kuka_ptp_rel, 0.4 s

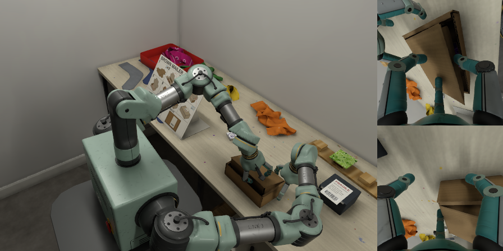R joints 79 23 -77 71 -132 99 53, 643 -116 54, 13 17 -98, -80 60 0, 110, tips 0 -63 147, 55 31 147, -54 32 147. L joints 110 5 -117 101 -120 74 -88, 540 -34 108, 39 -2 -92, -90 -24 -37, 61, tips 0 38 147, 33 -19 146, -32 -23 147. Torso joints 332. Base. Camera -115 -545 984, 41 65 -63, 86 -51 3

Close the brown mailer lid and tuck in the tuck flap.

R: PTP_REL {A1 0.00, A2 0.10, A3 0.01, A4 0.24, A5 -0.03, A6 0.03, A7 0.12}
R: GRIP(109.9)
R: SET_middle({middle_x -0.4, middle_y -1.0, middle_z -0.7})
L: PTP_REL {A1 0.93, A2 0.22, A3 -0.08, A4 2.41, A5 -0.11, A6 0.06, A7 -0.65}
L: GRIP(46.3)
L: SET_middle({middle_x -1.0, middle_y 2.8, middle_z -0.3})
